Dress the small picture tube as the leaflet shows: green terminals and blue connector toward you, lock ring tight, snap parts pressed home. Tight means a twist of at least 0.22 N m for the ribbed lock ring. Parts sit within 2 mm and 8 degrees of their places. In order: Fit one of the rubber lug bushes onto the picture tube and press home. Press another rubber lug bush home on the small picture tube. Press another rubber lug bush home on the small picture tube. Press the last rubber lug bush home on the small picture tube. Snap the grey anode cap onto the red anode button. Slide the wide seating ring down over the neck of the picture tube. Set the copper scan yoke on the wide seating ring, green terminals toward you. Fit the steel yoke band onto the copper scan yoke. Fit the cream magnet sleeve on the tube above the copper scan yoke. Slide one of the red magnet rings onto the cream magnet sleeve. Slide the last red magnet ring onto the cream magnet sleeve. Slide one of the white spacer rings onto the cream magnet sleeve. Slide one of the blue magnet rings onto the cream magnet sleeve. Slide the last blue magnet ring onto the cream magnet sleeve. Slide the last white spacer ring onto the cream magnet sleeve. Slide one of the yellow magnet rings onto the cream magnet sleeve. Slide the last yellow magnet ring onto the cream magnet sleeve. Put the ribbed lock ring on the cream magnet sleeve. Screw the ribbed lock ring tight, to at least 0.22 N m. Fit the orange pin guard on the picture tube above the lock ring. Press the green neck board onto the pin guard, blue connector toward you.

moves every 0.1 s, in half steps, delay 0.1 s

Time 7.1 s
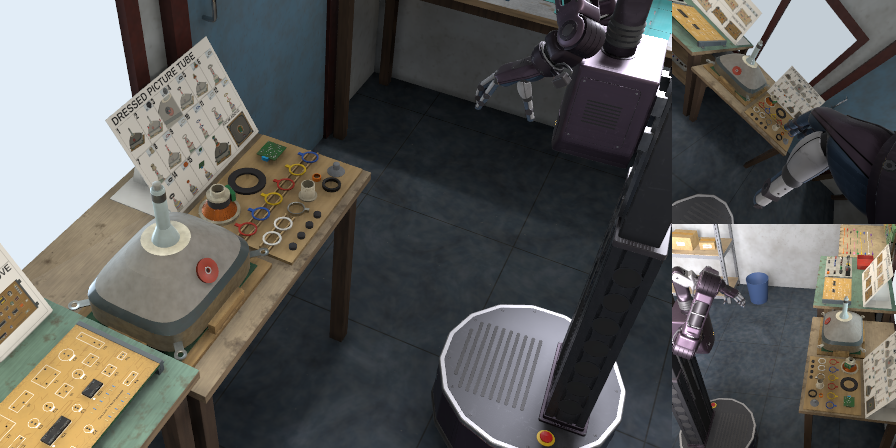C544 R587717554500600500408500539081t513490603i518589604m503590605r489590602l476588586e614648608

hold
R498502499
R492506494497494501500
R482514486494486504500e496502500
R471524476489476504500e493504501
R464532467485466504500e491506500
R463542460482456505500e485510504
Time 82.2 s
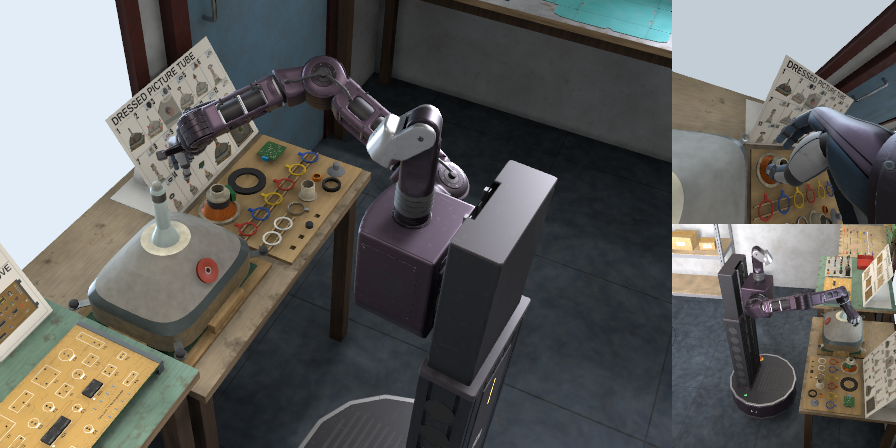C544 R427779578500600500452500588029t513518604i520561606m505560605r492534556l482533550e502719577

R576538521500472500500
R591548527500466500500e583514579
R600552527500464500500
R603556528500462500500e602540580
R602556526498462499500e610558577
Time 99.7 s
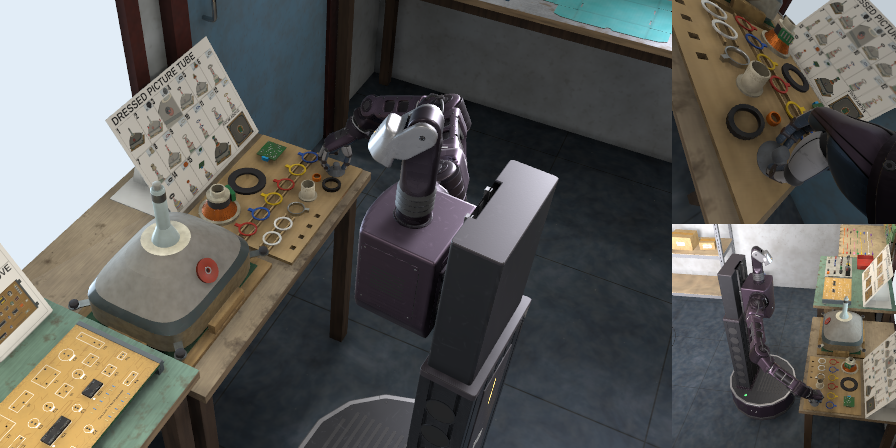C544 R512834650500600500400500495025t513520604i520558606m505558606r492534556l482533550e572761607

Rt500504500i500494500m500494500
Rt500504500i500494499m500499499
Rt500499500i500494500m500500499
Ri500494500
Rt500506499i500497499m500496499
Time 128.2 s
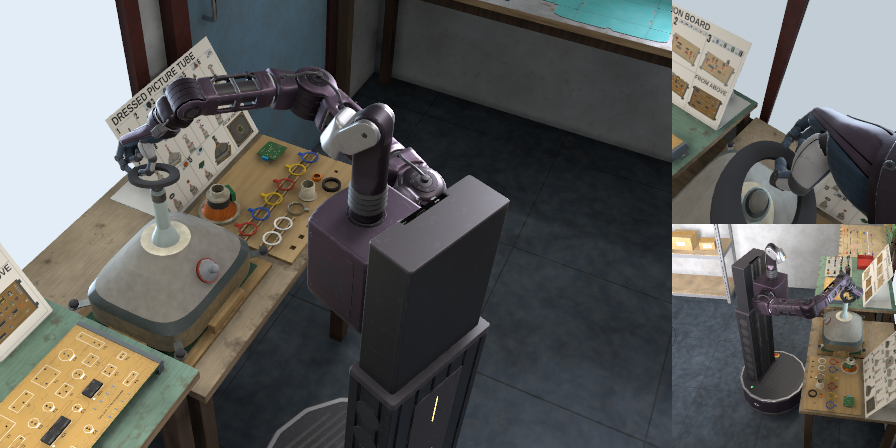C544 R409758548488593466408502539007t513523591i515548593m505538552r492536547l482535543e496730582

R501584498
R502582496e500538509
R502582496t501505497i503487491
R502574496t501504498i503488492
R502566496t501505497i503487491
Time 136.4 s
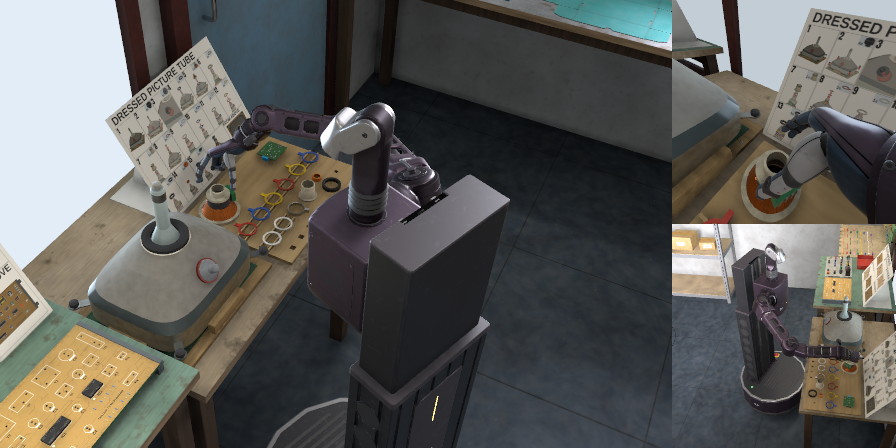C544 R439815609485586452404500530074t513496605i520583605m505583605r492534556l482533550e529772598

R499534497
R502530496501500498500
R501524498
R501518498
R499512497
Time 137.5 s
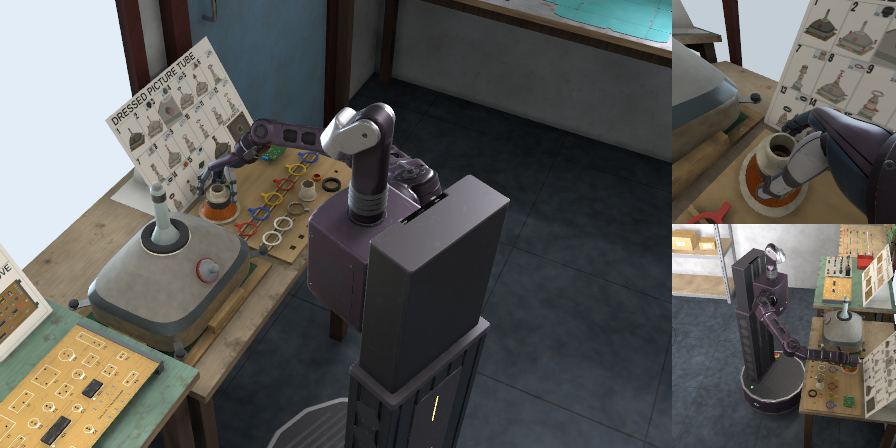C544 R439825609486587452404501530073t513497605i520582606m505582605r492534556l482533550e527777596

Rt500503500i500496500m500495500
Rt500503500i500496500m500495500
Rt500503500i500496500m500495500
Rt500503500i500496500m500495500
Rt500503500i500496500m500495500
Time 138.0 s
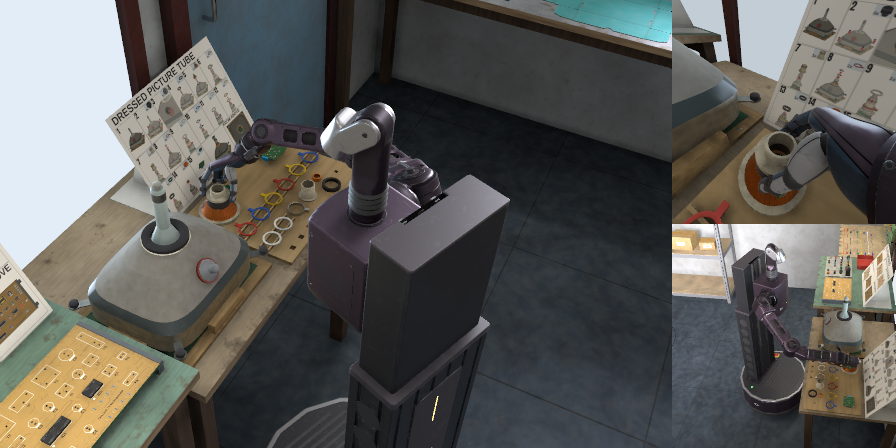C544 R439825610486587452404501530059t513502605i520574605m505574605r492534556l482533550e527777596

R499498497i500496500m500495500
Rt499498500i500496500m500495500
Ri500495500m501500500
Rm500501500
Rt500502500i501500500m500498499
Rt500510500i500497500m500494499r500500498l501500498
Rt501517499i499493499m500490498
Rt500518499i499491499m500490498r500500497
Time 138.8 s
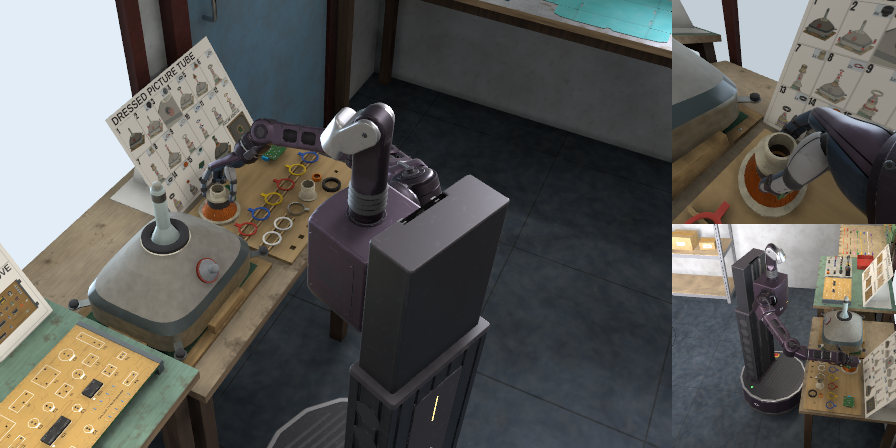C544 R439825609486587452404501530052t513504605i520569606m505569605r492534555l482533550e527777596

Rt500517499i499489499m500489498l501500498
Rt500517499m500488498r500500498
Rr500500498l500500498
R501496498r500500498l500500498
R501492498
R501486498r500500498l500500498
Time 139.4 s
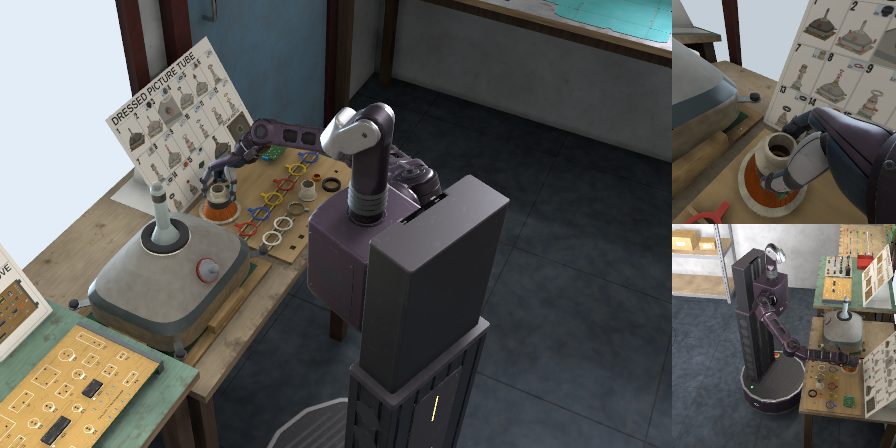C544 R439825609486587452404501530049t513505605i520567606m505568605r492534551l482533546e527777596

R499476497
R500464496500502500500e509478510
R500450491500504500500t502518498r500501498l500501498e513470515
R498432486500510500500e522460519
R496414479500518500500
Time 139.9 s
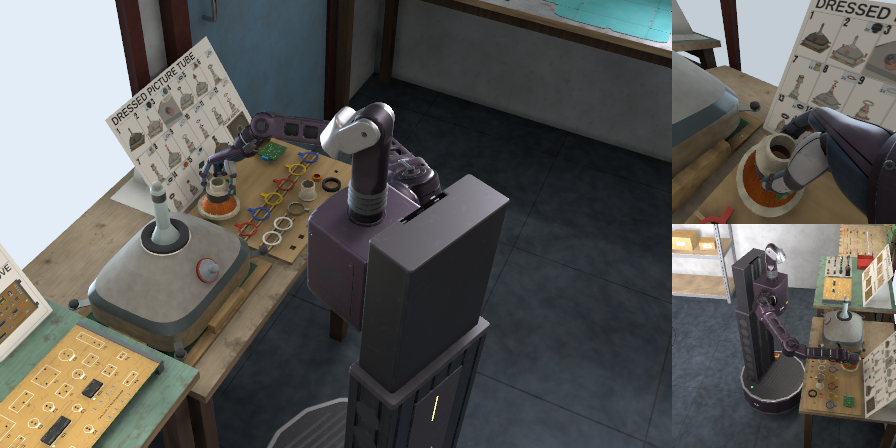C544 R439818609485587452405501531049t512505605i520566606m505567606r492534549l482534544e529774598

R494398469500524500500
R492386459500528500500r499501499l500501500
R489382451500532500500
R489380447500534500500
R488384444498534499500
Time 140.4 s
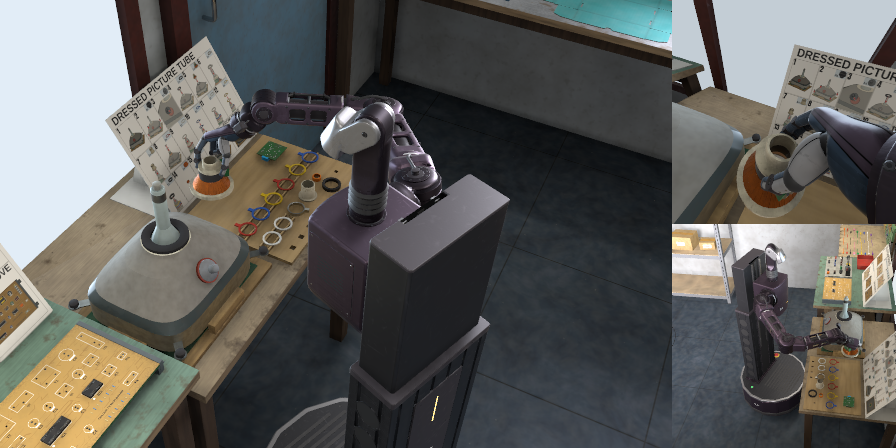C544 R436791600474587458415500553049t512505604i520566606m505567606r491535547l482535543e535757603

R486384439497532501500e486432502
R485388436497532501500t503519499m499490497r500501500
R484388434500532500500
R483390429500532500500
R482392426500532500500e451412476
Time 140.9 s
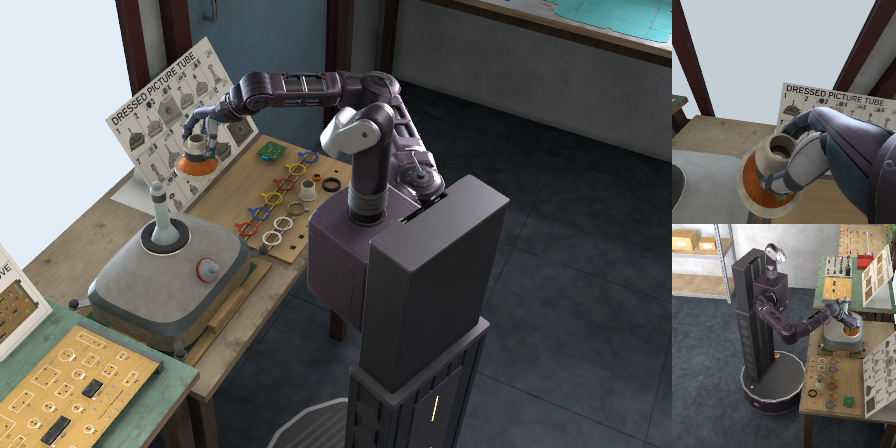C544 R432765585463587466433500574049t513505604i519566606m504567605r491536547l482535543e529742602

R482398422498532499500e451386463
R480398417498534499500e451368448
R480406412500532500500e453362429
R478410407500532500500e455362410
R476424402500532500500e456370393
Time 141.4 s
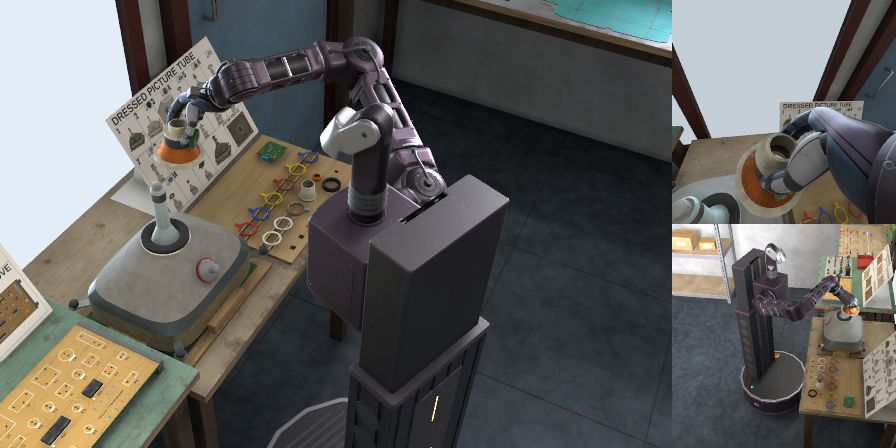C544 R427743566456587477455501589049t513505604i519566606m504566605r491536547l482535543e517712588

R475436395500532500500e455382375
R475462399500530500500e458404372
R477490409500526500500e461430380
R484516434500520500500e470456406
R493530462e479478443
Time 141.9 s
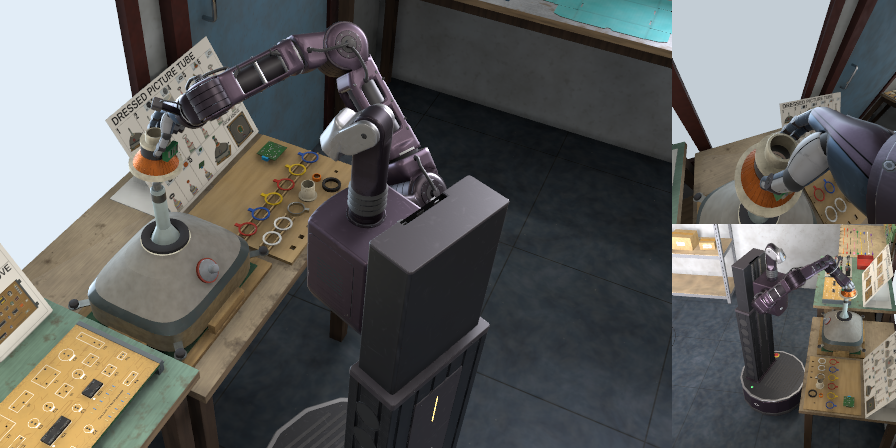C544 R422736546452587486475501597049t513505604i519566606m504566605r491536547l482535543e509693565

R498528484500504500500e490492474
hold
hold
hold
hold
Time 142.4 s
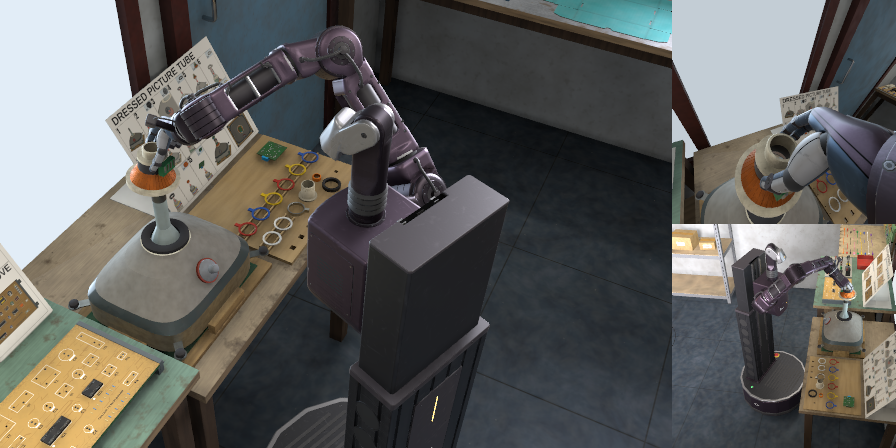C544 R421740543451587488478501598049t513505604i519566606m504566605r491536547l482535543e506690557

Rt501519499m501491498
hold
R503498499
hold
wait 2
R502498496502500490500e487510501
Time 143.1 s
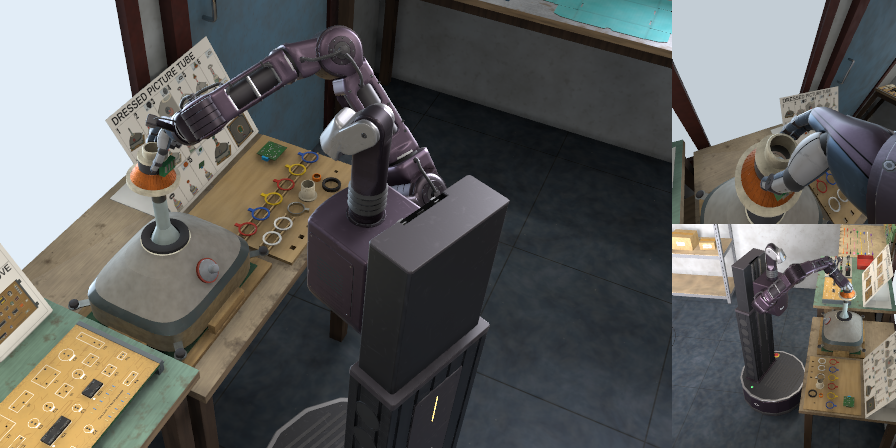C544 R421740543451587488478501598049t512505605i520566606m505567605r491536547l482535543e506690557

R500502496506500481500e473520501
R499518497505500483500
R498534499e477524512
R501548498e478530521
R503552499
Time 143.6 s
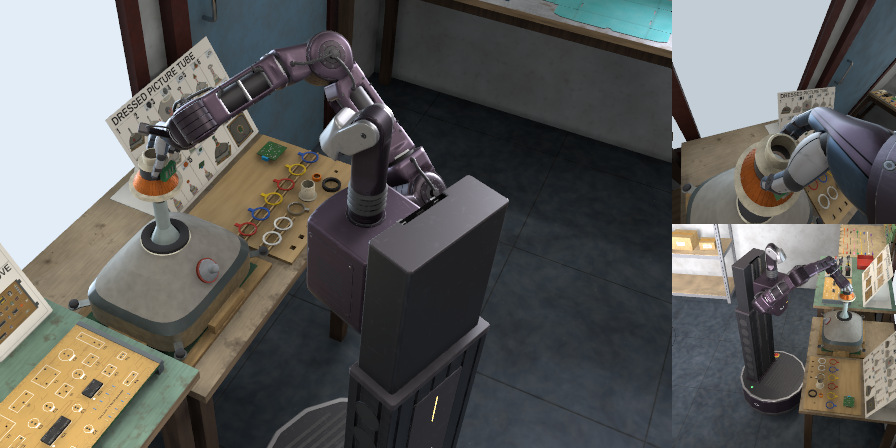C544 R421745543460591491478500598049t512505605i520566606m505567605r491536547l482535543e502694558

R501548498
R501542498e484526512
R502534496e485528515
R503530499e486528518
R503538499
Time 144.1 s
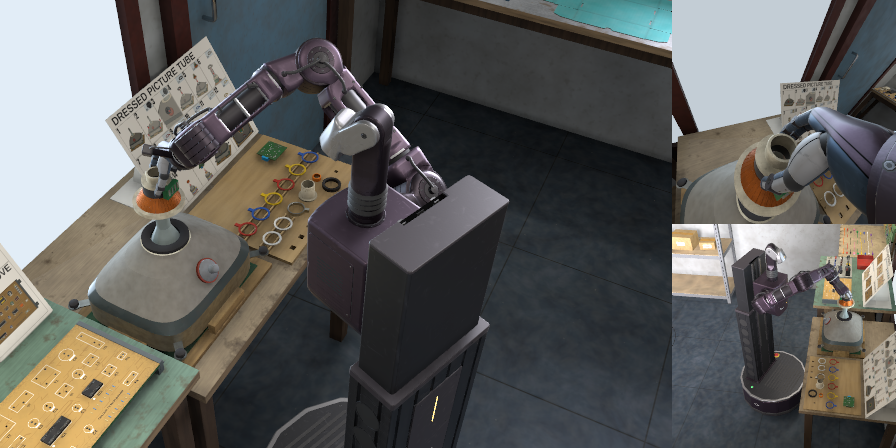C544 R421756543460591491478500598049t512505605i520566606m505567605r491536547l482535543e497701563

R503552497
R502562496e476544515
R501564498e475550517
R503560499e478546514
R503554499e482540512
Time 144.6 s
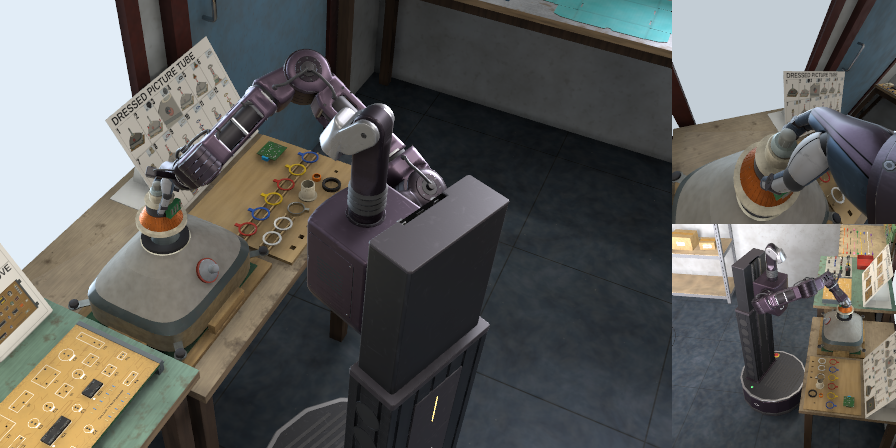C544 R421771543460591491478500598049t512505605i520566606m505567605r491536547l482535543e492712567

R503540497e486534511
R503528499
R503520499
R501514498
hold
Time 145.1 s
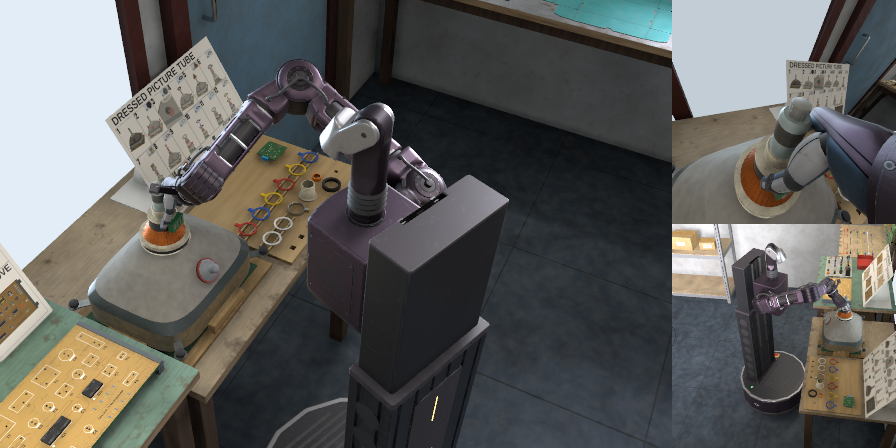C544 R421779543460591491478500598049t512505605i520566606m505567605r491536547l482535543e490717568

hold
R501502498t502514500i499493499m500493499
Rt501505500i500498500m500498500
Rt500499500i500501500m500501500
Rt500497500i500503500m500503500
Rt499495500i500505500m500505500
Rt500488499i500518499m500517500r500500501l500500501
R501498498t500492500i500514500m500514500r500498505l500498505
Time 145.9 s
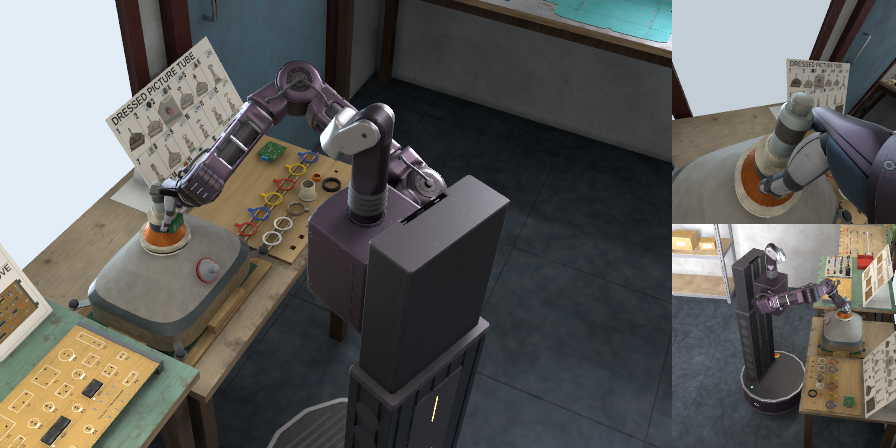C544 R421780543460591491478500598063t512498605i520573606m505573606r491536547l482535543e489718568

Rt500497500r500499504l500499504
Rt500502500m500502499l500499502
Rt500503500r500500502l501499502
Rl501499503
hold
R501496498r500500502
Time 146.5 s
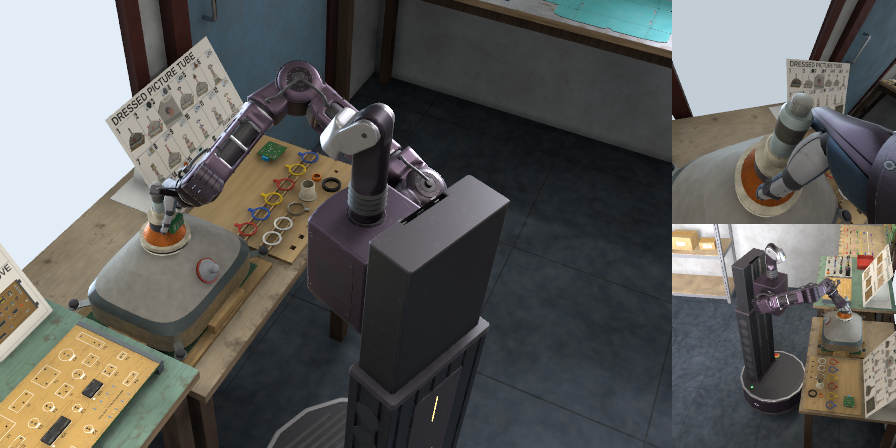C544 R421779543460591491478500598074t513496604i520583606m505583605r491534553l482533548e489718568

R501482498
R501466498
R501444498r500500501e515464491
R501428498e522452486
R499414497e525446483
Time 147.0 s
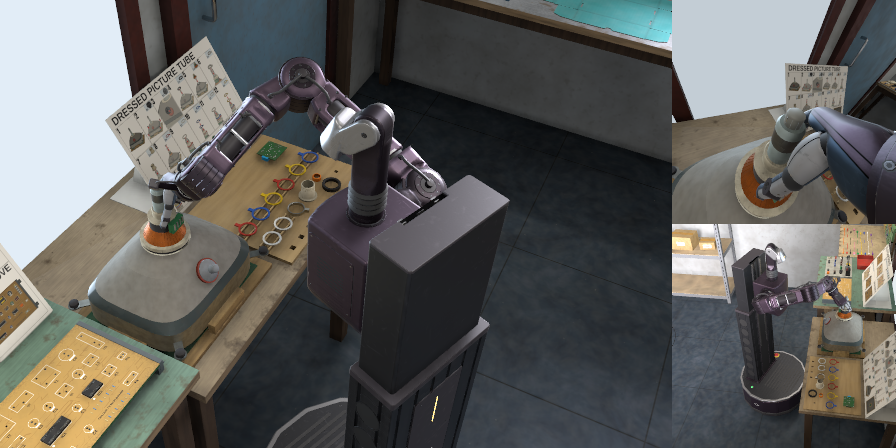C544 R421772543460591491478500598074t513496604i520583606m505583605r492534555l482533550e492712567

R501414498e525450483
R501428498e522460486
R501446498e516470488
R501470498
hold
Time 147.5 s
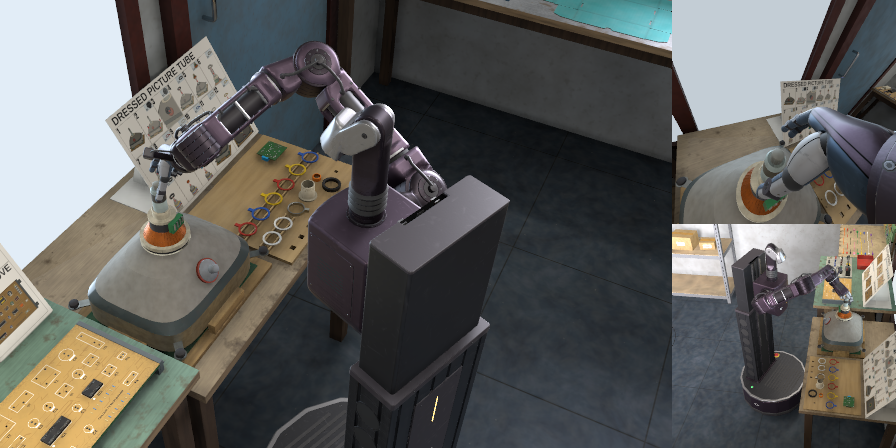C544 R421756543460591491478500598074t513496604i520583606m505583605r492534555l482533550e496704565

hold
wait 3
R498500499
hold
hold
R501500498
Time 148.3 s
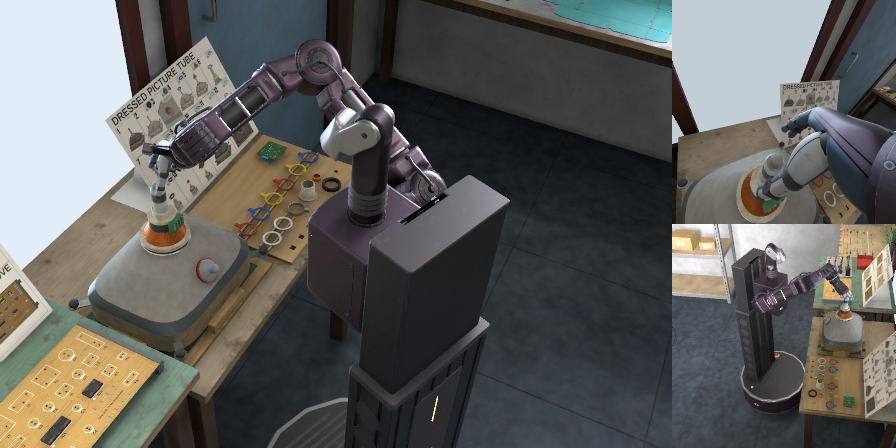C544 R421755543460591491478500598074t513496604i520583606m505583605r492534555l482533550e497703564

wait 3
Rt500498500i499501499m500501500r500500503l500500501
Rt500496499i499504499m499503500r499501522l501498512
Rt500494499i498506499m499505501r498522543l499508532
Rm498506500r496547544l496535539
Rm499504500r499554526l493556524
Rr500534507l493547507
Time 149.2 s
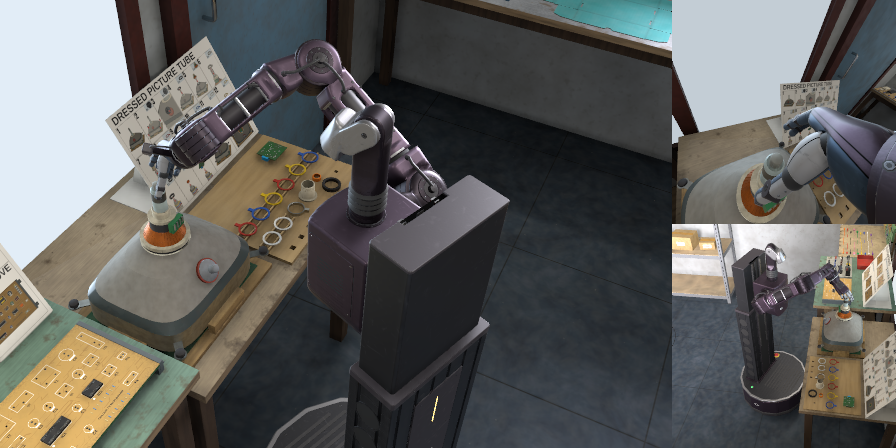C544 R421755543460591491478500598081t512490603i518589604m504588605r490551596l482539581e497703564

Rr501516498l499522496
Rr500507499l500508496
R502496501t500513501i500488501m500490500r500493499l501494503
R507486505t500516501i500486501m500488500r500489500l500490504
R516480514501498498500i500487500m500488500l500494503e524474500
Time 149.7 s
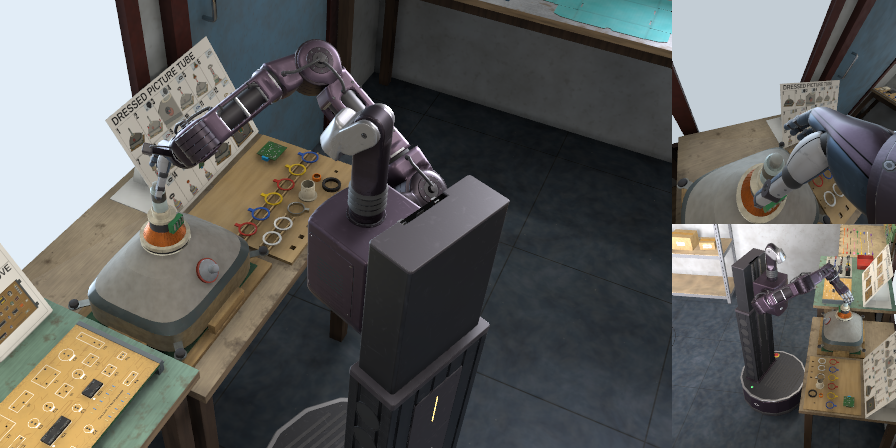C544 R421755543460591491478500598081t513492604i518587605m504588605r490588603l476585587e497703564

R531490529502494496500t500501500i500501500m500497500r500495500l501496502e544462504
R547510547503490493500t500507500i500496500m500496500r500494500l500497501e558458513
R560530562502486490500t500503500m500495500r500496500e565476536
R567546571503484488500i500496500r500497500l500498500e563496554
R570558575503484488500t500502500m500499500e562516567
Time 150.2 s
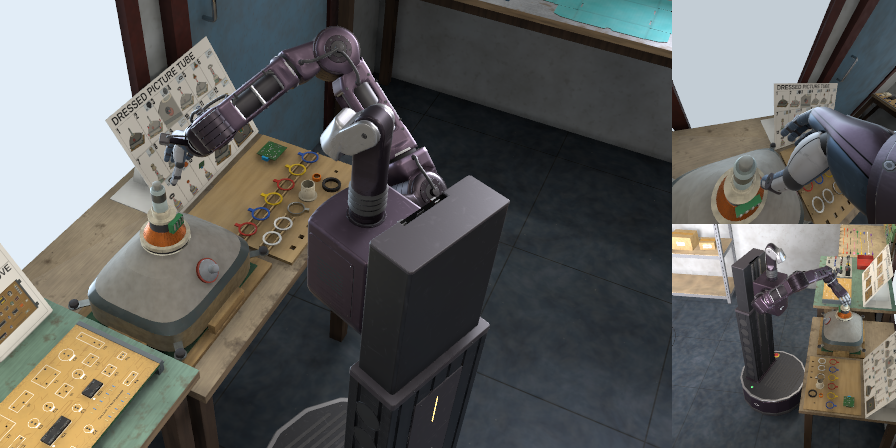C544 R429755552464593490473500596055t513507605i518574605m504575605r490573603l477573592e507696567

R570564573505484489500t500499500i500499500m500498500l501499500e560524568
R569568570506482487500l500503499e559530565
R568570569506482487500t500499500l499503499e558536561
R566572569506482487500e560540557
R568576569505482489500e562544554
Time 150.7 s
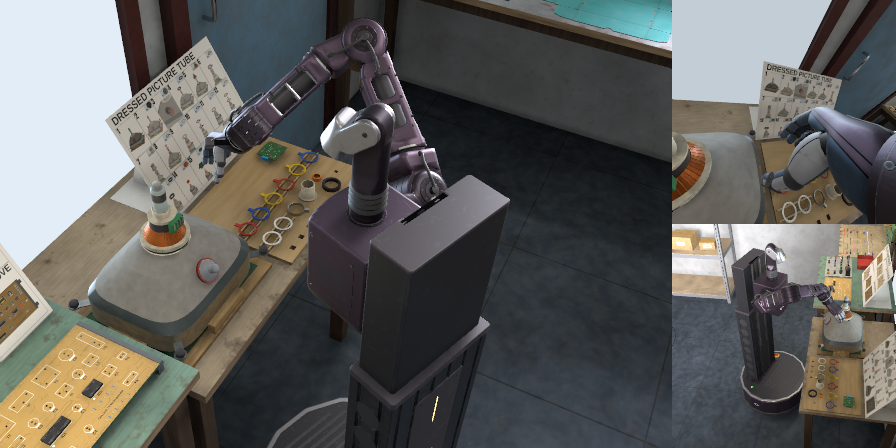C544 R448772571475596489458500591052t513507605i518572605m504572605r490573603l478570593e524704586

R567576567505482489500e563554554
R565576566507482490500e569578561
R563576565508482488500e574592559
R563578565508482488500e580598551
R561580564508484488500e579600539
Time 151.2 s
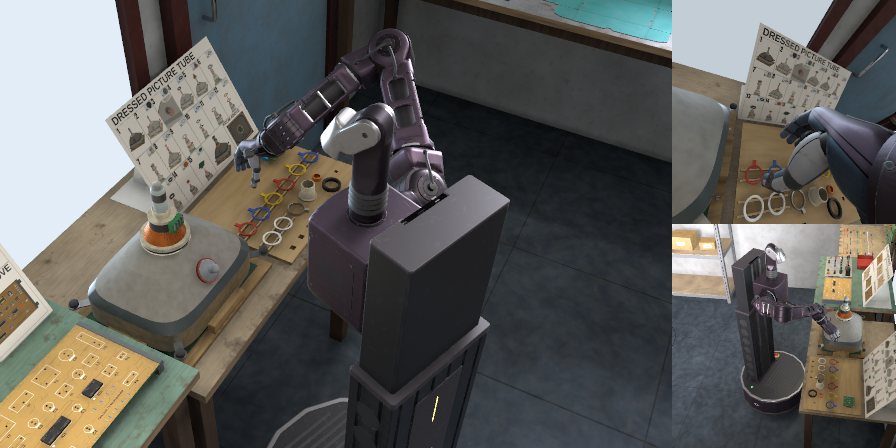C544 R462789586484598490445500584052t513507605i518572605m504571605r490573603l477570593e538717597

R560582562509484491500e577596528
R560584562509484491500e576586516
R559586559509482491500e569578507
R556586556509482491500e559572500
R551584549510484493500e552564497
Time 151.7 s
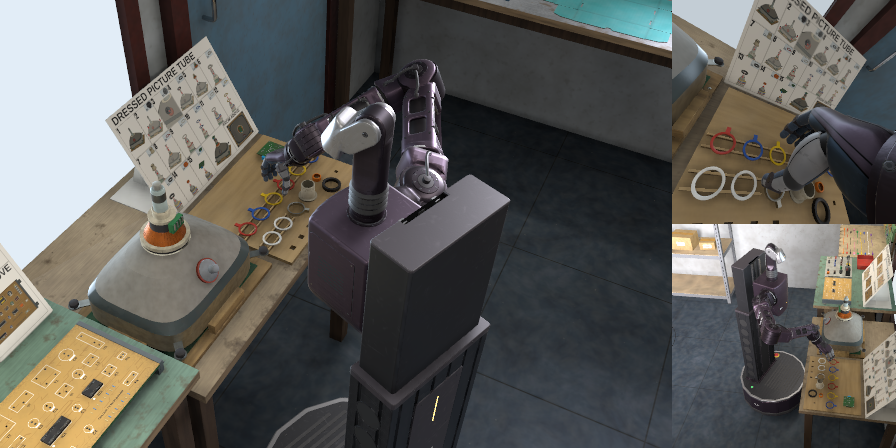C544 R477809602494600494434500575052t513507605i518572605m504571605r490573603l477570593e556739603

R541580540510486493500
R528568530507488494500
R517554516
R508538508
R504520502
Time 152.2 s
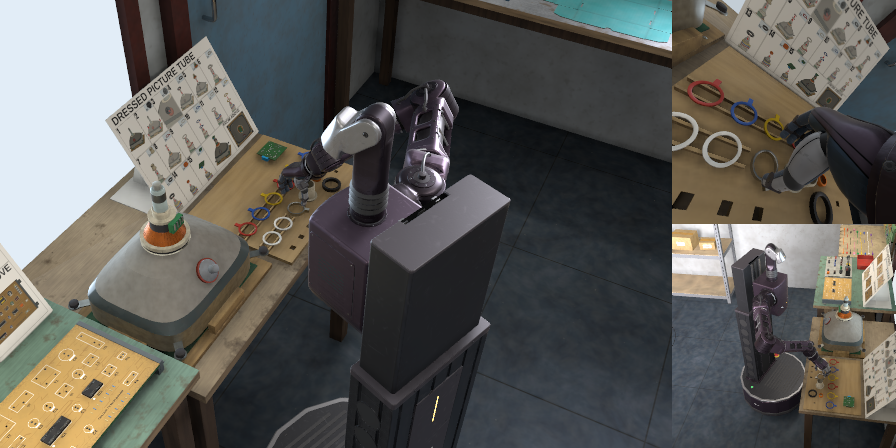C544 R486828611500600500426500567052t513507605i518572605m504571605r490573603l477570593e563751603

hold
hold
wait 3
R499496497
hold
hold
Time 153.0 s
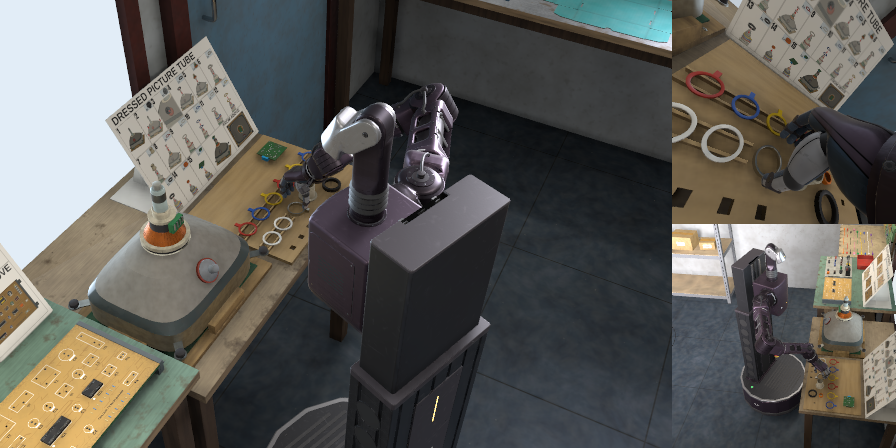C544 R487829611500600500426500567052t513507605i518572605m504571605r490573603l477570593e563751603

R498500499
hold
hold
R499512497
R499526497
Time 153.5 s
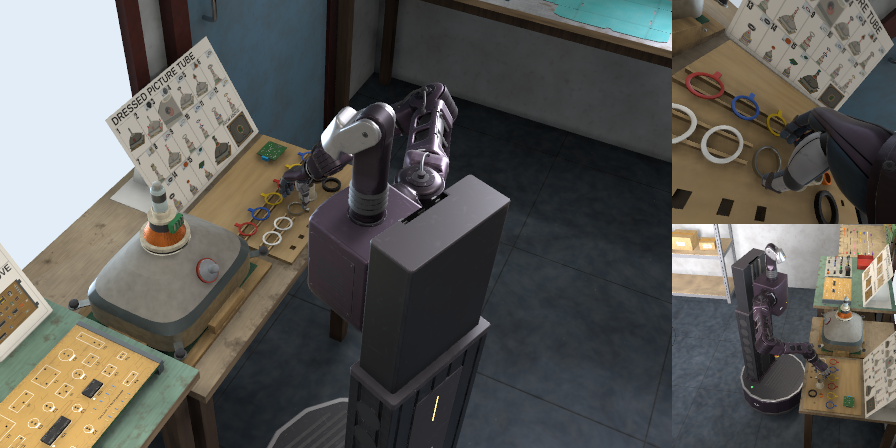C544 R486829611500600500426500567052t513507605i518572605m504571605r490573603l477570593e562751603

R500532500
R500528500
R501518498
R499512497
hold
